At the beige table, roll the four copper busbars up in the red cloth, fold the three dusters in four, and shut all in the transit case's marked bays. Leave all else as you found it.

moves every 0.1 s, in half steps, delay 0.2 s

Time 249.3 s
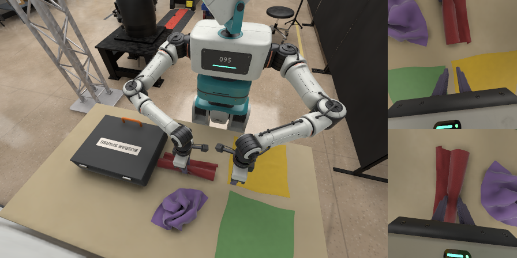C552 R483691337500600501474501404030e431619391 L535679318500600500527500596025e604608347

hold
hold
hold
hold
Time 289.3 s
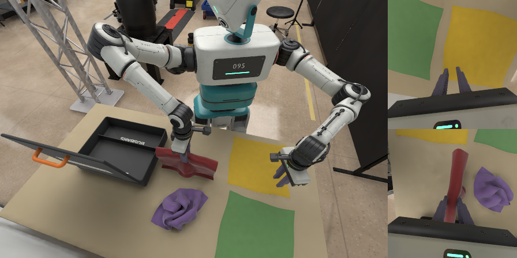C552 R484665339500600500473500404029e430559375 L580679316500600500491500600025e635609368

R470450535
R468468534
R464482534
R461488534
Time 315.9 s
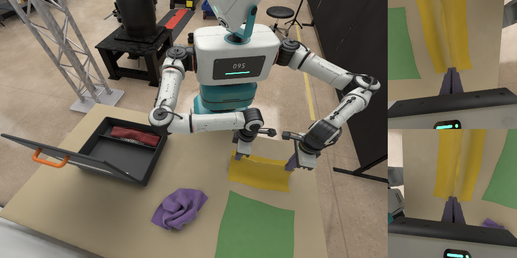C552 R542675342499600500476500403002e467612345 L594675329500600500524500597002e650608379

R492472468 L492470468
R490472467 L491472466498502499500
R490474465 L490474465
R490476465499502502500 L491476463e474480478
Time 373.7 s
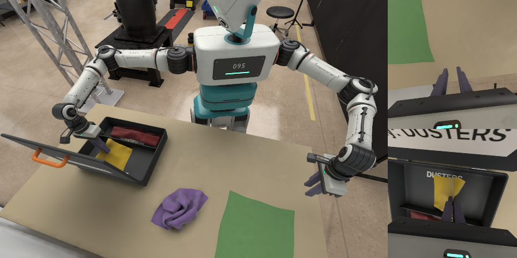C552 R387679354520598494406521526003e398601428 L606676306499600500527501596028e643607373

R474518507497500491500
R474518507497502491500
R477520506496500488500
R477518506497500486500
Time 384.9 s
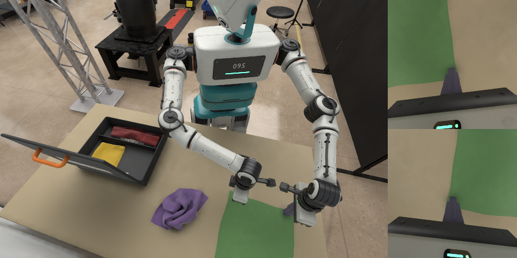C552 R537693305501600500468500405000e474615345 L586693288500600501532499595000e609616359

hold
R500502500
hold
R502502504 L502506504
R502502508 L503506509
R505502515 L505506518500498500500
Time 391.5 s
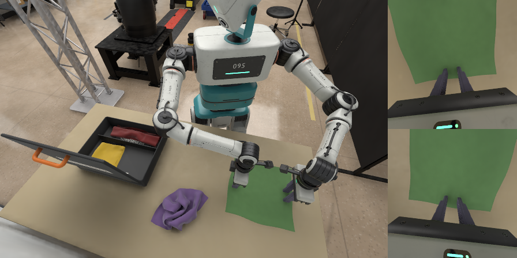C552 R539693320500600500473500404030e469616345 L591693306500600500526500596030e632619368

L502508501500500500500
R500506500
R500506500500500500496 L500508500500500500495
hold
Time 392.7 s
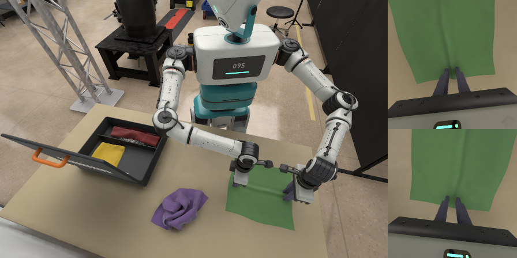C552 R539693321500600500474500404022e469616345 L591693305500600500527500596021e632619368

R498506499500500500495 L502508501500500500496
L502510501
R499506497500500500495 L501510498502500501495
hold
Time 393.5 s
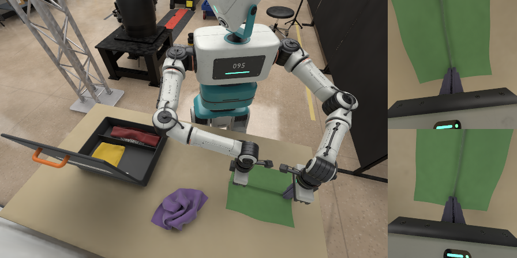C552 R539693320500600499473500404002e469616345 L591693305500600500527500596002e632619368

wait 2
R498500499 L502504501
R498496496501500503500 L502498501
R498484496 L503488499502498501500
R499472497 L501474498
R498462496 L501462498
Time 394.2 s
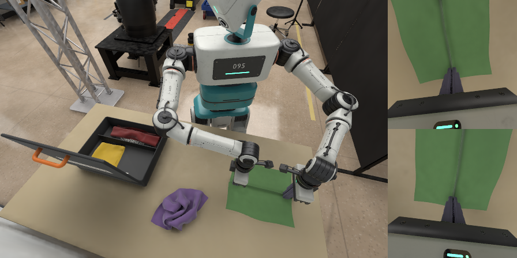C552 R539693320499600500473500404002e469616345 L591693306500600500527500596002e632619368

R496456495 L501456498
R496454495502498501500 L501452496
R496452495 L499452494
R497452493 L499452494
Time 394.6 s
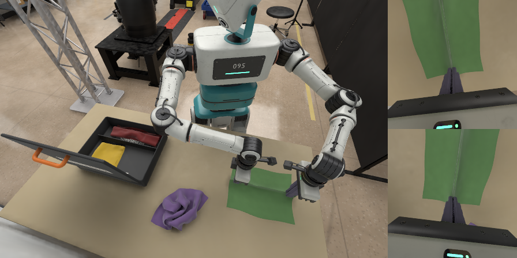C552 R539684319500600500473499404002e469612345 L591684305500600500527500596002e633616367

R497452493 L499452494
R498452496 L499452494
R498452496 L499452494
R498454496 L501454496
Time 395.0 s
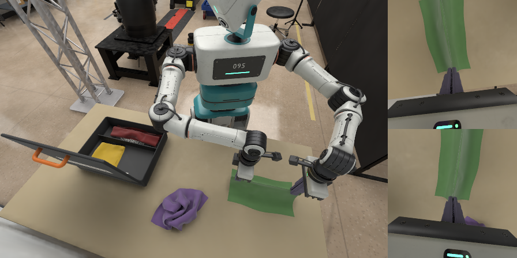C552 R538673318499600500474500403002e468607344 L591673304500600500527500596002e632611366

R499456497 L499456497e496470495
R498462499 L499462497e498474499
R499468497 L501468498
R500480500 L501480498
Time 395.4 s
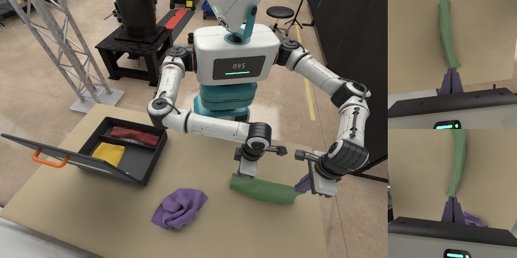C552 R538663317499600500474500403002e469601344 L590663303500600500527500596002e632606365

R500490500 L501488498
R500494500
hold
hold
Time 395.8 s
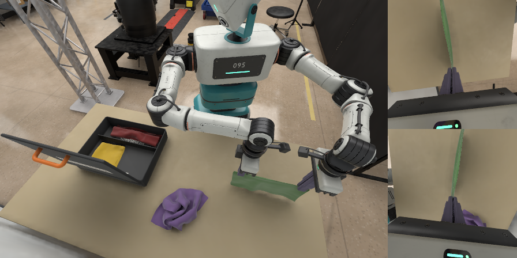C552 R538659317499600500474500403002e469599344 L590659303500600501527499596002e631603365

hold
hold
hold
R499504502 L501502503
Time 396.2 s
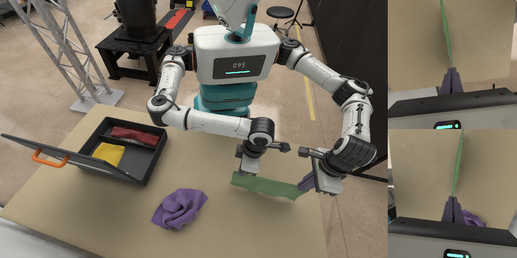C552 R538659317499600500474500403002e469598344 L590659303500600501527500596002e631603365

R501508506 L501506506
R502512511500502500500 L502512511
R503516517 L503516517
R505522522 L506520520498500499500
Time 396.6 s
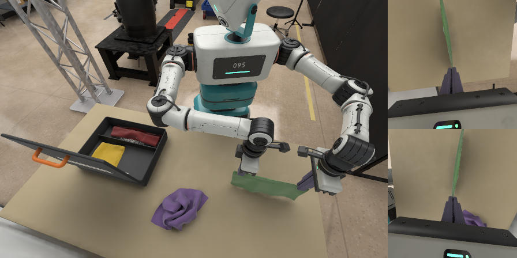C552 R538660318499600500474500404002e469599344 L591660304500600500527500596002e632604365

R506526528499500497500 L507524526
R508526532498500499500 L508524532497500501500
R509522534497500501500 L509522534
R510520535496500502500 L511520534496500502500
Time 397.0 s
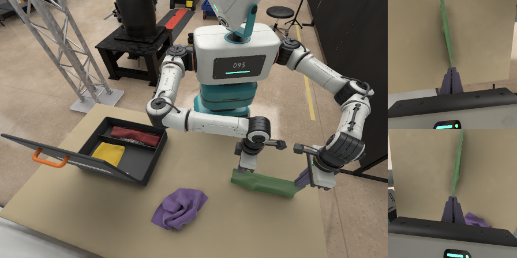C552 R540665323500600499473499404002e468601344 L592665309500600499527501596002e636606368

R509520534494500501500 L510522535494500501500
R509522534494500501500 L509522534494500501500
R507524533493500503500 L510524533493500503500
R508524532493500503500 L509524530493500503500
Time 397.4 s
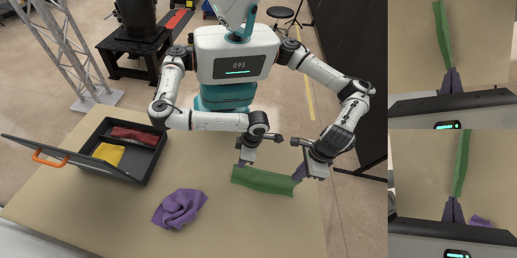C552 R542669331499600495473495404002e468603344 L594670316499600495527505596002e644610374

R509526530492500502500 L509526530492500502500
R506528530491500503500 L509526530491500503500
R506526530489500502500 L509528530491500503500
R507526529489500502500 L507526529489500502500
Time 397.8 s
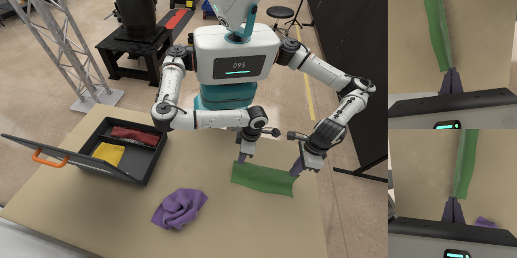C552 R544675338497599489473489404002e470606344 L596675323497599489526512596002e651613381

R507526529488500504500 L507526529489500502500
R507526529487500506500 L509526527488500504500
R507526529488500504500 L509528527486500503500
R507526529486500503500 L507526529485500505500
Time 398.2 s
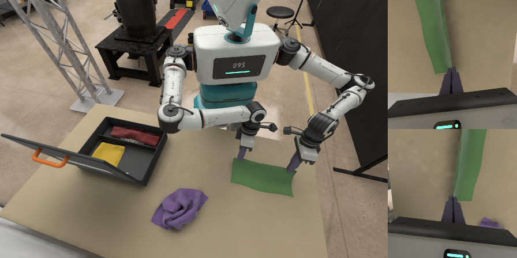C552 R546681344495598480473479406002e475608344 L598681330495598480526520594002e658616390

R506526528485500505500 L507524529485500505500
R507524529485500505500 L510524528485500505500
R507522529485500505500 L509524527485500505500
R505518525488500504500 L506518523486500503500
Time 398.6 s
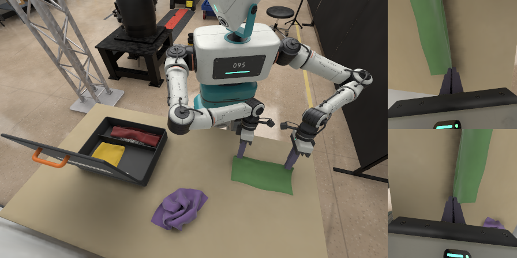C552 R547686350492595471474470408002e482610345 L599686335492595470525531592002e664617401

R504514519491500503500 L505512518489500502500
R501510513493500503500 L503508514493500503500
R500506507494500501500 L502506508496500502500
R501502503 L502504504
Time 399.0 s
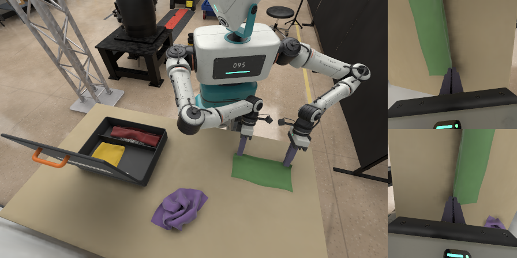C552 R549690355490592462475460412002e491613346 L601690340489591461524541588002e668618411

hold
hold
R499498502500500500514 L502498501498500499514
R499496502 L502496501
hold
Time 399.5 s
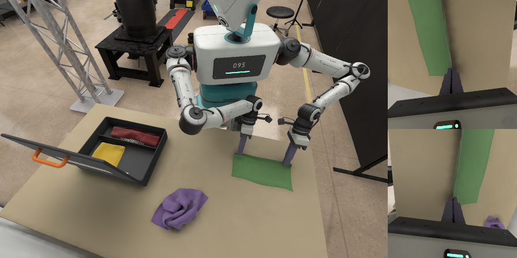C552 R549691356489591459475458413002e492614347 L601691342488591459524542587002e669617413

hold
hold
hold
hold
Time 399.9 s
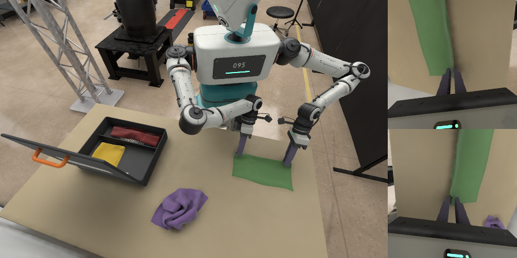C552 R549691356489591459475458413016e492613347 L601691342489590459524543587016e669617414

hold
R502490504502500501503 L499490504503500499500
R503480507504500501507 L502482508506500499506
R503474509507500497500 L505472510508500498500
R503472509509502497514 L508468510509500497507
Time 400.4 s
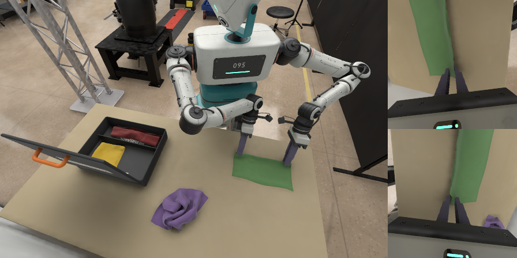C552 R549689357489591460476459412016e493613347 L601689342489591460524542588016e669617413

R504476505512504496500 L511472502509500497500
R506486502510508495506 L511480498512500496504
R508492498510514492500 L512482489512500496500
R509492497508520491505 L513484484511500498500e497490479
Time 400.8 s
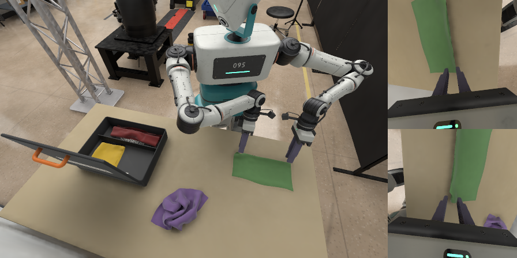C552 R550684358491594467472466410036e490611346 L603683344491594466525535590024e669614412

R512494496508526491500 L515486484510500499500e496486481
R516494494507528490505 L516488482508500498500e495494482
R517494492505530489500 L514492478508500498500
R517498492505534489505 L515492477507500497500
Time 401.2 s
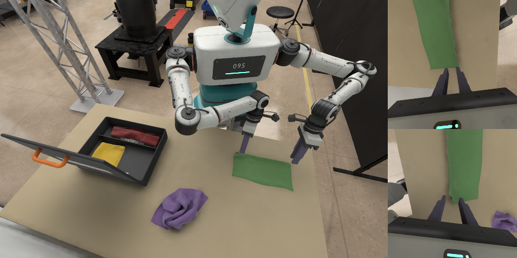C552 R552682357493597475455474414046e488613346 L606679340493596474526527593024e668612408

R518498490505534492500 L515492477507500497500
R519498493505532492505 L515496477507498497503
R518500495504530491500 L513498477507498497500
R516500494504530493505 L509496479506500499500
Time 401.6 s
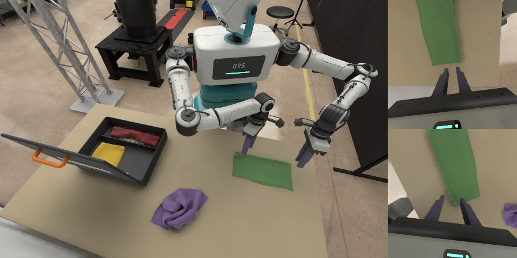C552 R556681355494598480434482427056e488615346 L610678335494598480526521594024e666612403

R516500494504528493500 L508496484506500499500
R515502495504526493505 L507498486507500497500
R515502495504526493500 L505498484507500497500
R516502494505526496504 L505498484506500499500
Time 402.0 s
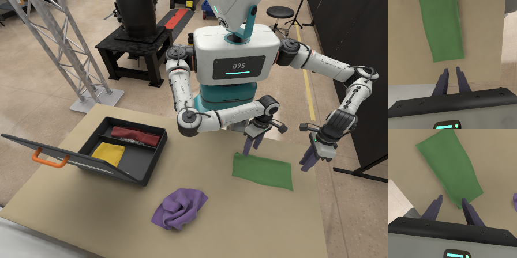C552 R560681354496599485418488444066e490617347 L612677331496599485526516595024e664612399

R516502494505526496500 L507498486504500498500
R515504495505526496505 L507498486504500498500
R515504495503526495500 L505498484506500499500
R515506495503528495505 L504500483506500499500
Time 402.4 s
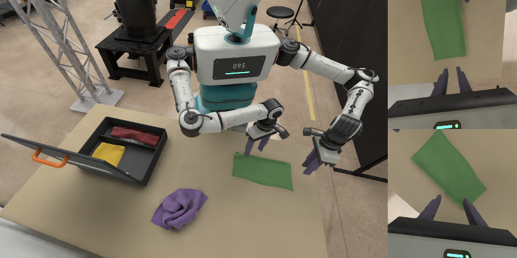C552 R563682353497599489409492459070e491619347 L613677328497599489526512596027e662612395

R515506495505528496500 L505500484504500498500
R517508497505526496504 L505498484504500498503
R518508495504526498500 L505498484506500499500
R518508495504528498505 L503498485506500499500
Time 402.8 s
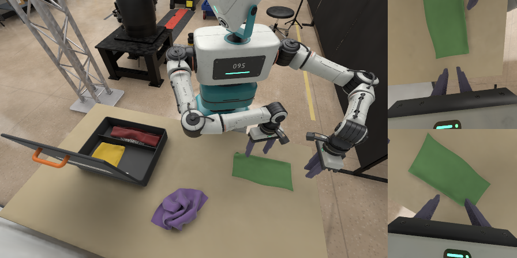C552 R567683352498600494402497482084e493621348 L614677324498600493526507596027e659612391

R516508494504528498500 L501500484504500498500
R515510495502526497504 L501500484
R517512497502526497500 L502500487503500499500
R518512495504526498500 L502500487503500499500
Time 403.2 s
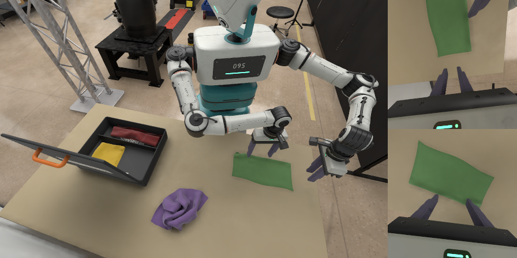C552 R570685351499600497400499503093e496623350 L615676321499600497526503596030e656612386

R515510495503522499500 L500500488503500499500
R511508498500518500503 L499500490
R507506497500512500500 L500498493501500498500
R504504498501506498500 L501498496
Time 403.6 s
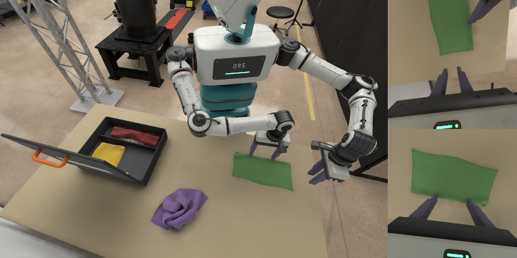C552 R574687350500600500402500519093e499625351 L615676318500600499526501596030e654612383

hold
hold
R502504501
R502508501
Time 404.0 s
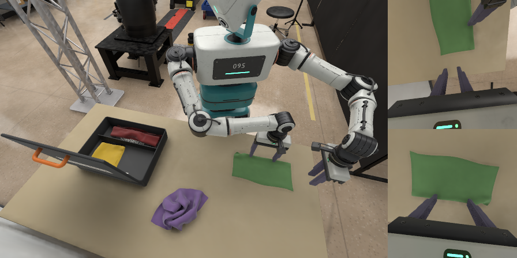C552 R575688349500600500403500525096e500625351 L615676317500600500526500596030e653612382

R504516501
R506520499
R504516501
R502512501
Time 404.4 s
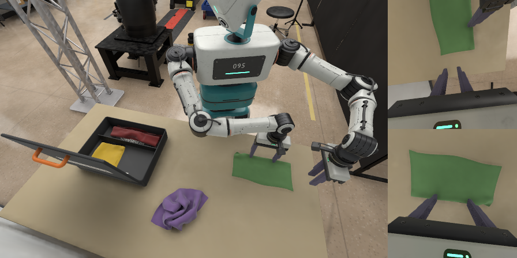C552 R575691350500600500403500525096e500626352 L615676317500600500526500596030e653612382

R502508501
hold
hold
hold
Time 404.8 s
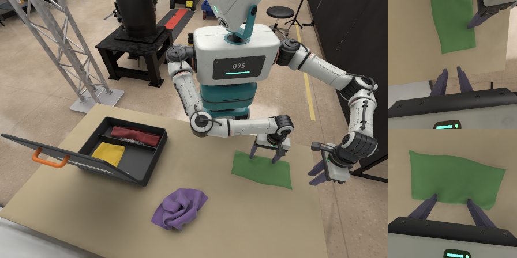C552 R576693350500600500403500525096e501627352 L615676317500600500526500596030e653612382

hold
R500502500
hold
R500502500
R501502498
R500504500
hold
R500504500
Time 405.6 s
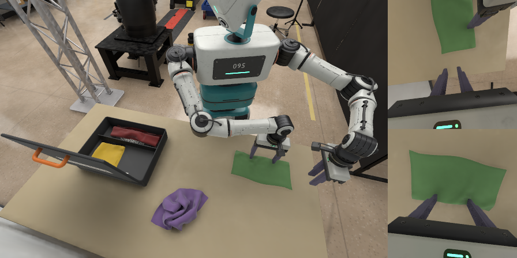C552 R576693350500600500403500525096e501627353 L615676317500600500526500596030e653612382

hold
R500504500500498500492
hold
R500504500500500500500
hold
R498506499
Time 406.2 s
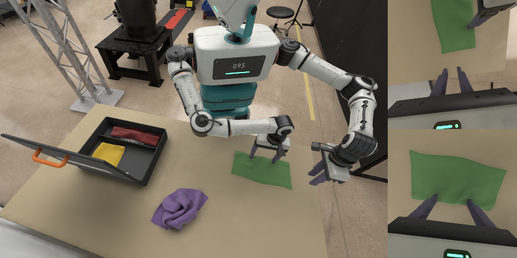C552 R576693350500600500403500524095e501627353 L615676317500600500526500596030e653612382

hold
R498504499500500500492
hold
R500506500
hold
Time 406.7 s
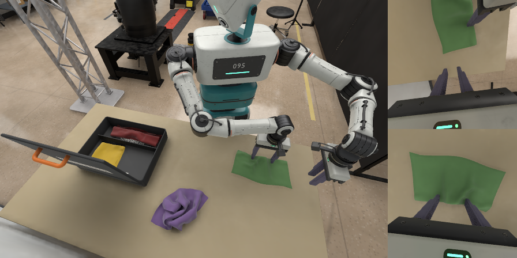C552 R576693350500600500403500524080e501627353 L615676317500600500526500596030e653612382

R500504500500500500492
hold
R498506499
hold
R500504500500500500492
hold
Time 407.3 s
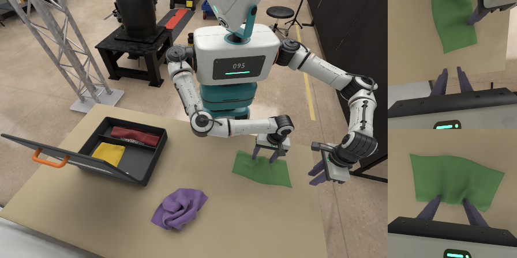C552 R576693350500600500403500524072e501627353 L615676317500600500526500596030e653612382

hold
R498506499
R498506499500500500491
R500504500
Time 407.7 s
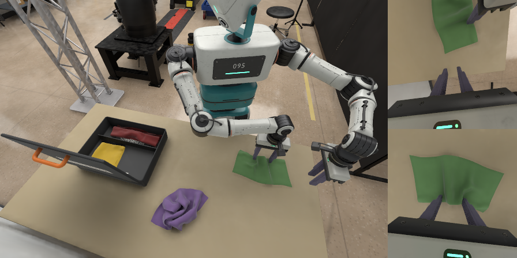C552 R576693350500600499403500524064e501627353 L615676317500600500526500596030e653612382

hold
hold
R500506500500500500493
hold
R498504499
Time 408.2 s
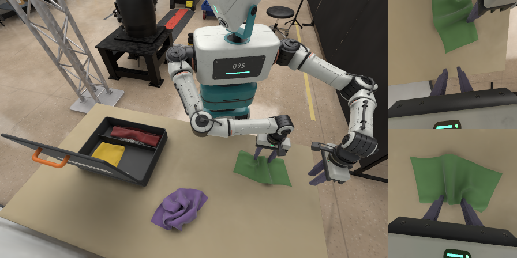C552 R576693350500600499403500524055e501627353 L615676317500600500526500596030e653612382

hold
R500504500503500499490
R500504500500500500490
R498504499500502500500
hold
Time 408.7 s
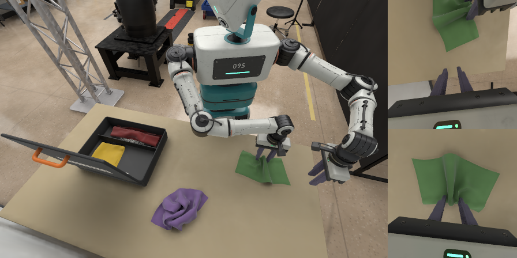C552 R576693350500600500403500524039e501627353 L615676317500600500526500596030e653612382

R500506500500500500494
hold
R497504501500500500493
hold
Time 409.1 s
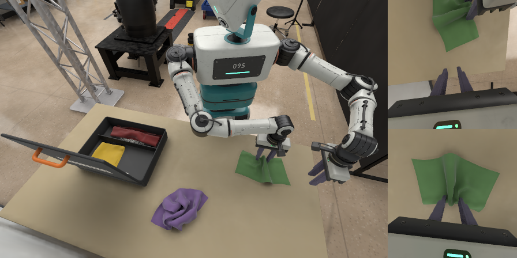C552 R576693350500600500403500525039e501627353 L615676317500600500526500596030e653612382

hold
R500506500
R500506500502500501493
hold
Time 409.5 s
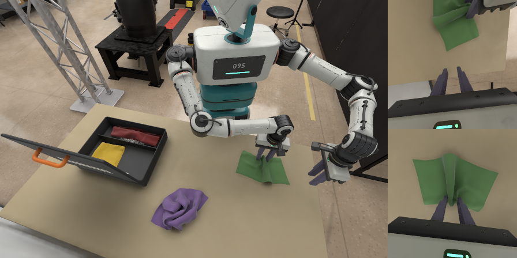C552 R576693350500600499403500524032e501627353 L615676317500600500526500596030e653612382

R498504499500500500500
hold
hold
hold
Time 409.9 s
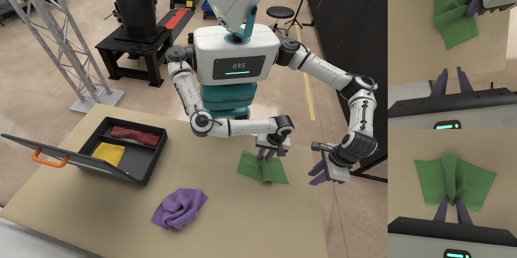C552 R576693350500600500403500524025e501627353 L615676317500600500526500596030e653612382

R500500500500500500503
R500498500500500500505
R500494500
R498490499502500501517
R498490492
R498492484500498500512
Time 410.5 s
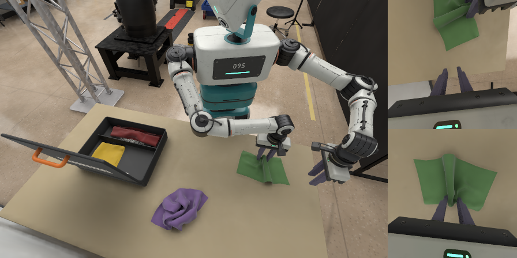C552 R576692350500600500403500524040e501627352 L615676317500600500526500596030e653612382

R494494480500496500500
R494496477500496500505
R495498475500496500500
R495500475500496500504
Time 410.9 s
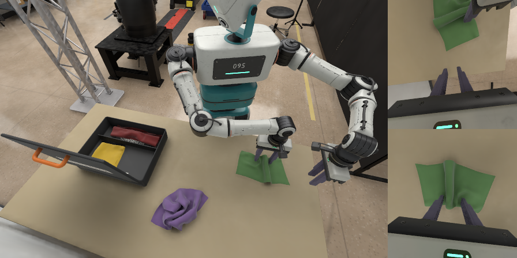C552 R575691346500600500403500523060e501625352 L615676317500600500526500596030e653612382

R496500476
R495502478498498499503
R495502478
R495502478500498500500
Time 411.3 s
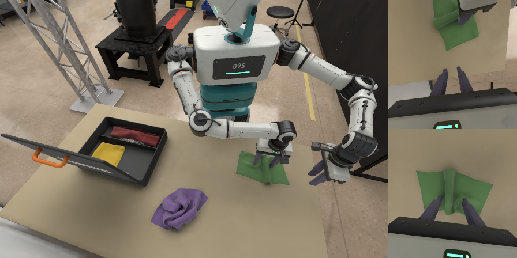C552 R574690341500600501402500520064e500624351 L615676317500600500526500596030e653612382

R496502481
R497502486
R498500489
R497500493
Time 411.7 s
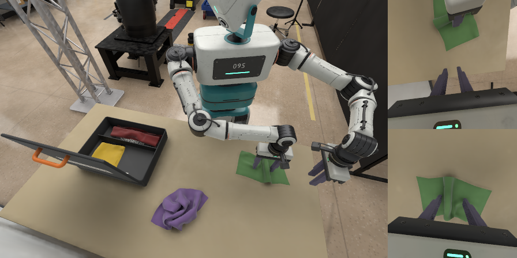C552 R573691336500600500402500519067e499624351 L615676317500600500526500596030e653612382

R499500497
hold
hold
hold
R499500504498504499500
